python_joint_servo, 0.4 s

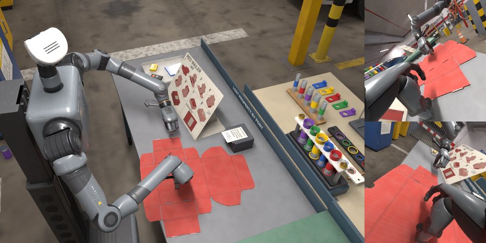R joints 15 34 -35 101 65 -67 -46, 468 -100 41, -7 1 -100, 16 99 0, 39, tips 17 9 116, 27 84 117, 6 44 75, -13 40 66. L joints 22 60 -46 90 124 -45 -86, 491 199 45, 8 -33 -94, -22 91 -34, 30, tips 17 -15 108, 27 -78 109, 6 -44 75, -13 -40 67. Torso joints 766. Base. Camera 327 -996 1353, 13 69 -71, 98 -19 0
right.servo_j([0.256, 0.602, -0.610, 1.760, 1.137, -1.170, -0.800])
right.gripper.move(0.039)
right.move_thumb(0.017, 0.009, 0.116)
right.move_index(0.027, 0.084, 0.117)
right.move_middle(0.006, 0.044, 0.075)
right.move_ring(-0.013, 0.040, 0.066)
left.servo_j([0.385, 1.051, -0.800, 1.573, 2.172, -0.782, -1.494])
left.gripper.move(0.030)
left.move_thumb(0.017, -0.015, 0.108)
left.move_index(0.027, -0.078, 0.109)
left.move_middle(0.006, -0.044, 0.075)
left.move_ring(-0.013, -0.040, 0.067)
torso.move(0.766)
base.move(0.000, 0.000, 0.000)

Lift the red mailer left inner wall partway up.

right.servo_j([0.265, 0.596, -0.615, 1.754, 1.136, -1.172, -0.801])
right.move_thumb(0.017, 0.008, 0.116)
right.move_index(0.028, 0.084, 0.117)
left.servo_j([0.376, 1.058, -0.794, 1.579, 2.175, -0.776, -1.494])
left.move_index(0.026, -0.078, 0.109)
left.move_ring(-0.013, -0.041, 0.066)
base.move(-0.001, 0.000, -0.001)
